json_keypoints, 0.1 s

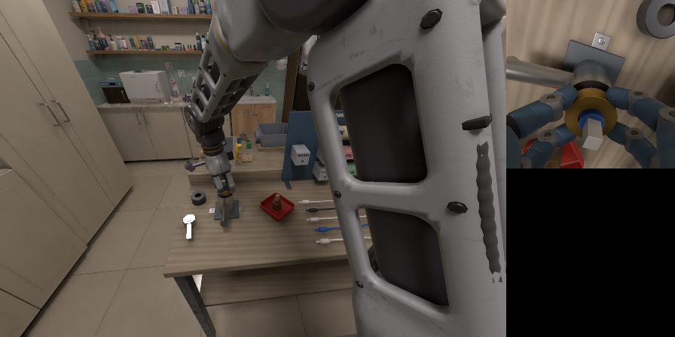R 774 237 113, 6 -10 -99, 94 35 2, 24, tips 21 -18 145, 18 21 145, -18 22 146, -18 -21 145. Camera 322 181 493, 82 -8 -56, -10 -100 0
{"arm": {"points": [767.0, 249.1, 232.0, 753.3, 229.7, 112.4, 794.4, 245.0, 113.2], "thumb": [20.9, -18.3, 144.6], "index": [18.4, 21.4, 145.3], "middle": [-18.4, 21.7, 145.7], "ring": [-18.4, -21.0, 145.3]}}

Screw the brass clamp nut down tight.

{"arm": {"points": [774.2, 250.6, 233.0, 760.2, 239.0, 113.5, 789.2, 234.9, 114.1], "thumb": [17.9, 14.8, 125.5], "index": [19.4, -27.4, 112.3], "middle": [-17.4, -28.2, 111.2], "ring": [-17.4, 27.6, 112.3]}}
